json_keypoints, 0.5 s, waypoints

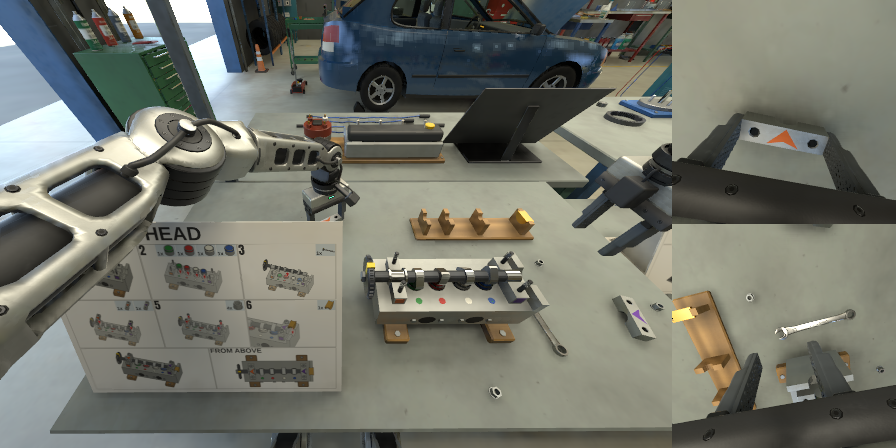R 370 -450 182, 1 0 -100, -100 0 -1, 50. L 558 25 18, 0 0 -100, -55 83 0, 84. Base. Head 0 47. Camera 120 0 478, 68 0 -73, 0 -100 0
{"right": {"points": [368.8, -449.6, 301.6, 404.8, -449.7, 181.8, 334.3, -450.0, 181.4]}, "left": {"points": [558.4, 24.5, 138.3, 529.7, 67.8, 18.3, 586.9, -18.5, 18.2]}, "base": [0.0, 0.0, 0.000], "head": [0.000, 0.820]}

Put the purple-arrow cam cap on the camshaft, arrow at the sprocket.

{"left": {"points": [558.8, 24.4, 173.0, 533.1, 63.5, 53.0, 584.6, -14.4, 52.9]}, "base": [-0.1, 0.0, 0.000]}
